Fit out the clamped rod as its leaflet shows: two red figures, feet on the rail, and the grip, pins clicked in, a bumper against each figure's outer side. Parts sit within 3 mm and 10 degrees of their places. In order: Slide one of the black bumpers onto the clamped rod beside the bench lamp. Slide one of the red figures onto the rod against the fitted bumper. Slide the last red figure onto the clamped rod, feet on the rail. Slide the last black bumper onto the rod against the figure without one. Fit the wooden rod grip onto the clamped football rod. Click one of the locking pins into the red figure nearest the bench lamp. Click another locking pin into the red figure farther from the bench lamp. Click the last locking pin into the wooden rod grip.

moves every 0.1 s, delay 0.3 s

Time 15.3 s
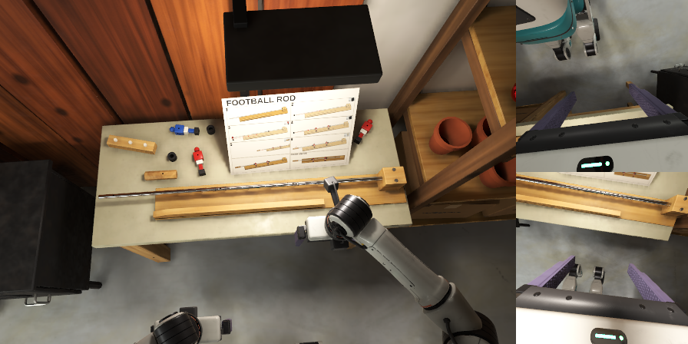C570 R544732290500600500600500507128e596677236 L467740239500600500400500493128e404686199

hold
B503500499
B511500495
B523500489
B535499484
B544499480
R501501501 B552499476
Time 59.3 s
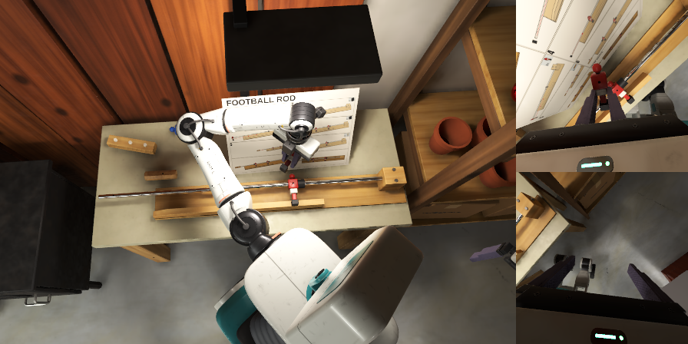C570 R648732266500600500567500426128e636682194 L527771358495600495578500438023e458727365

B500500518
B500500531
R500500501 L499500500 B500500543
B500500554
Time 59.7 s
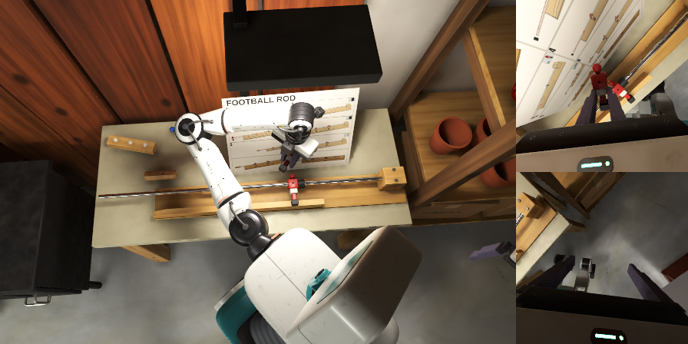C570 R648732268500600500568500427128e636682195 L525771358495600495579500439023e458727364

R499500501 L499500500 B500500563
B500500569
B500500573
B500500575
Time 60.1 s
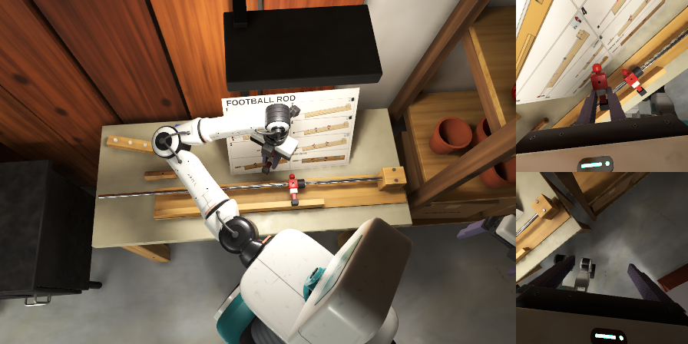C570 R643732285500600500578500438128e641682209 L509771356496600494587500451023e443727354

B500500574
B500500571
B500500566
B500500558
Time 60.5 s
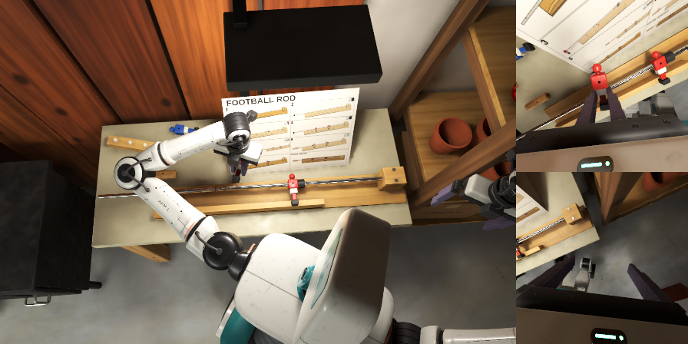C570 R631732310500600500590500457128e646681235 L484771349498600493596500472023e421727333

B500500549
B500500538
B500500526
R501500500 B500500513
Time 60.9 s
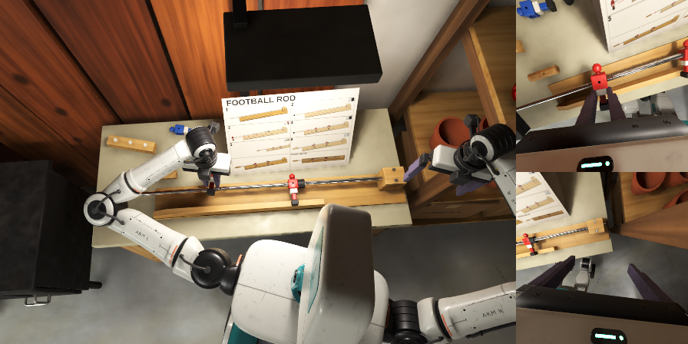C570 R616732328500600500597500475128e646681259 L465771339499600493600500491023e405727309

R502500499 L501500501
hold
hold
hold
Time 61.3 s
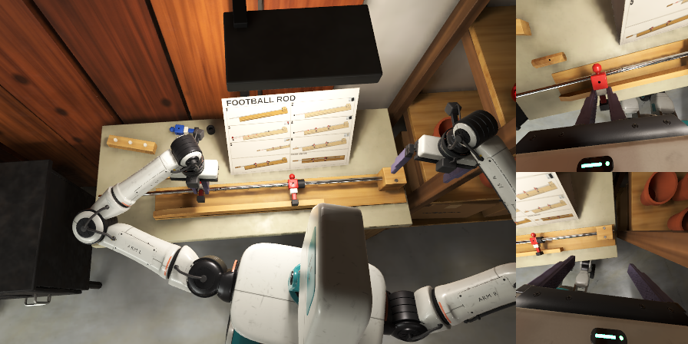C570 R610732334500600500598500481128e644681269 L458771334500600493600500498023e400727298

L497500500
L485501498
L469503496500499500500
L453505495
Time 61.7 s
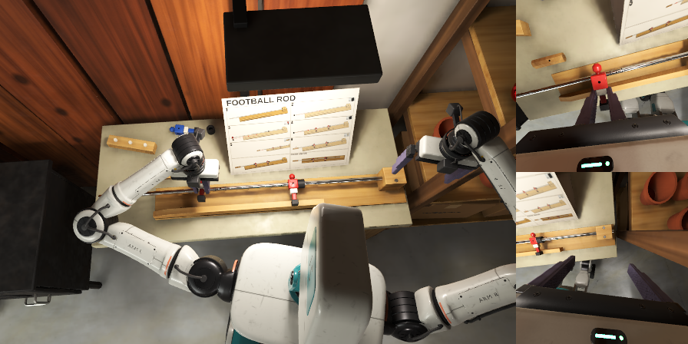C570 R611732334500600500598500481128e644682268 L459771334500600493600500497023e400727299

L444506495500499500500
L440506494
L438506494500499501500
L438506494500498501500
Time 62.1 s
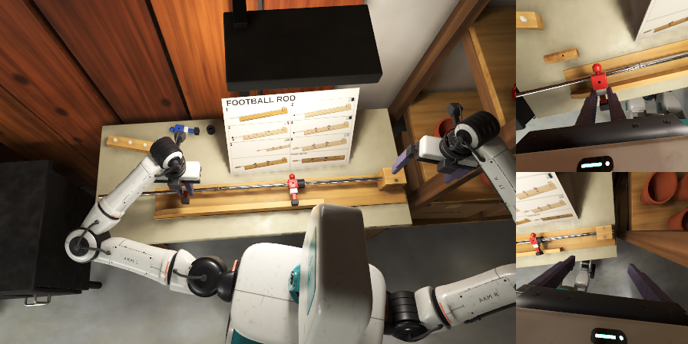C570 R611732334500600500598500481128e644682268 L443772333500600493600500498023e396729287

Re500500500 L439507494e500495467
L439506494500499501500e502485472
L439506494500499501500e503477477
L438506495501498501500e503476484
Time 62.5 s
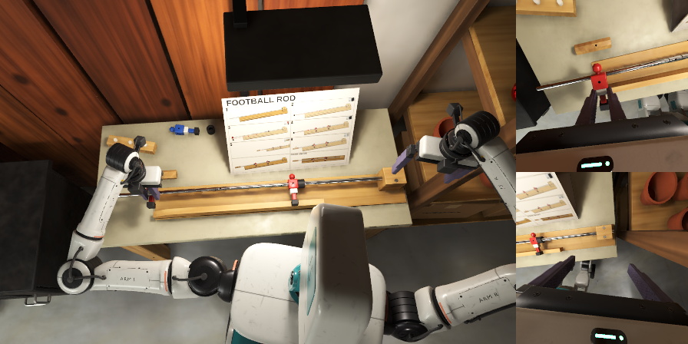C570 R611732334500600500598500481128e645682268 L416775330501600492600499501023e394732269

L438505495e503481490
L438506495501499502500e501491499
L441509495e499500507
L453515497500499501500
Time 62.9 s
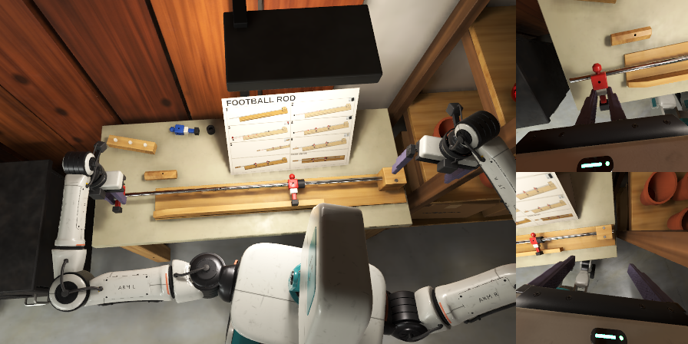C570 R611732334500600500598500481128e644682268 L389778327502600492600499503023e394724259

L467523498
L483525500
L494523501501500501500
L499513501
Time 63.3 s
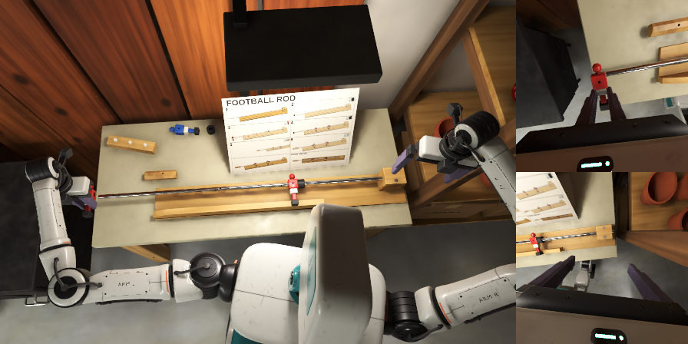C570 R611732334500600500598500481128e645682268 L366783325501600492600499505023e395722260

L500504501
hold
hold
hold
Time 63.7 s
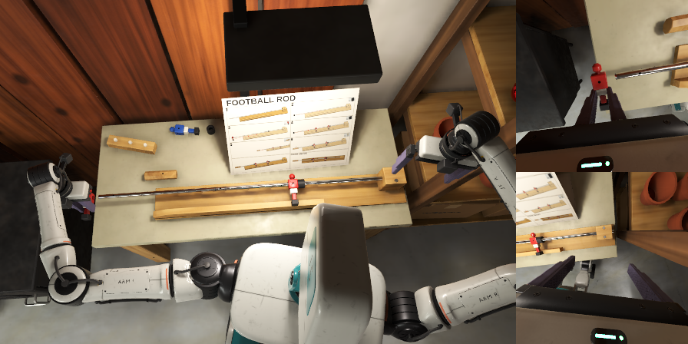C570 R611732334500600500598500481128e645682268 L363791324500600493600500505023e394722261

hold
hold
L501500501
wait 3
L506500500
L512500501
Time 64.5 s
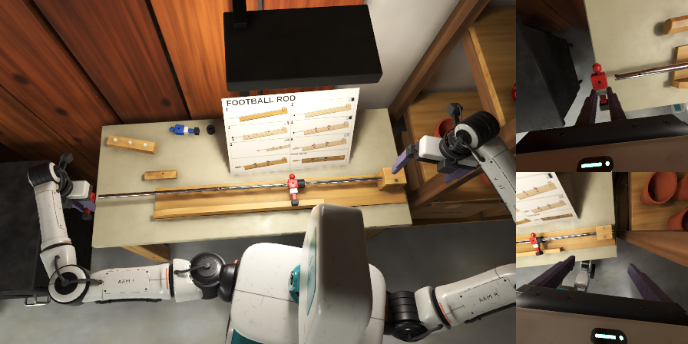C570 R611732334500600500598500481128e644682268 L363791325500600493600500505023e394722261

L514500501
L513500501
L513500501
L516499501499500499500
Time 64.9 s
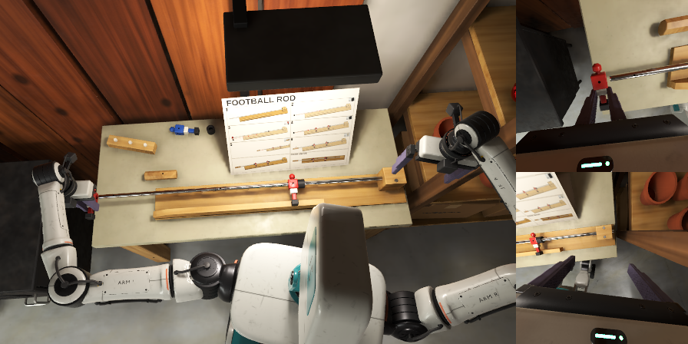C570 R611732334500600500598500481128e644682268 L367791325500600493600500505023e394722260

L527499502e500502497
L538500503498500499500e500502498
L545499503e500501499
L549499503498500499500e500500502
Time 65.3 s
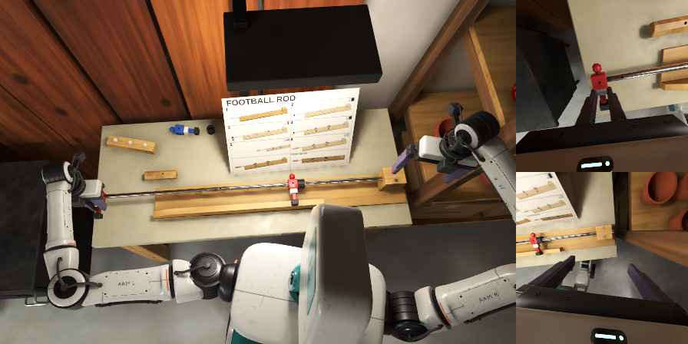C570 R611732334500600500598500481128e644682268 L374791326500600492600500505023e395721259

L551499503498500499500e499503505
L552500504
L551500504499500499500
L551500504
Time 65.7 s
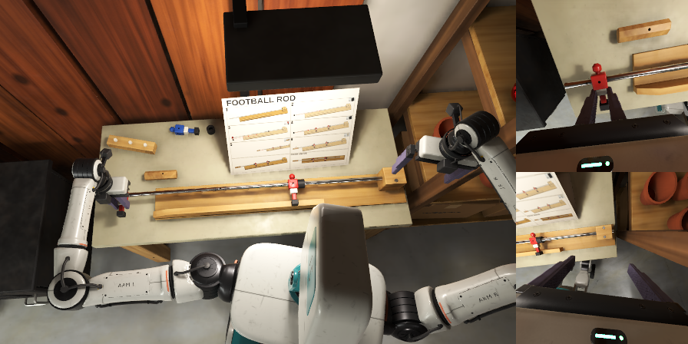C570 R611732334500600500598500481128e644682268 L394791327500599489600500505023e395722259

L551500504
L551500504
L550500504
L550500504
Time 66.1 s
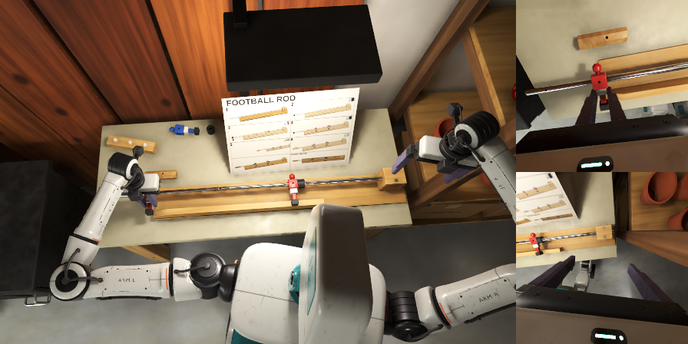C570 R611732334500600500598500481128e644682268 L416791329500599488600500505023e394723264

L551500504
L551500504501500500500
L550501504502500500500
L547501504503500499500
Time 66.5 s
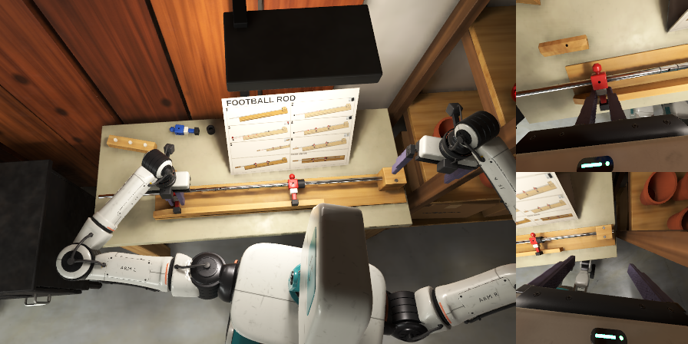C570 R611732334500600500598500481128e644682268 L439791330501599488600500504023e394727275

L537500503
L525500502502500499500
L512500501
L504500500
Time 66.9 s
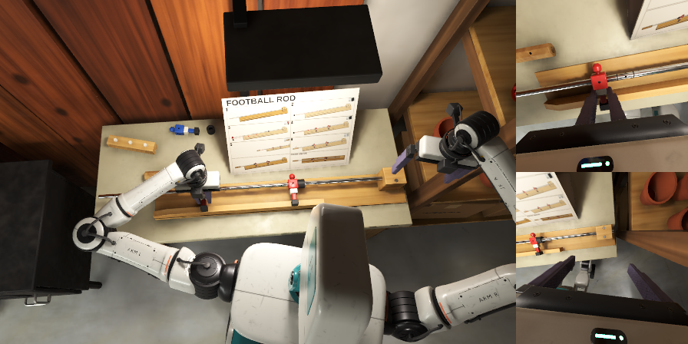C570 R611732334500600500598500481128e644682268 L460791332500600491600500504023e398733293

hold
hold
L508500501500500501500e505500511
L515500501
L515500501
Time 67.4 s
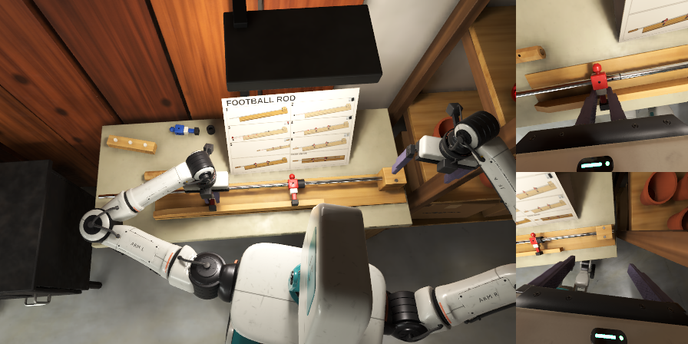C570 R611732334500600500598500481128e644682268 L465791332501600493600499504023e400735299

L510500501
L507499501
L504500501
L502500500
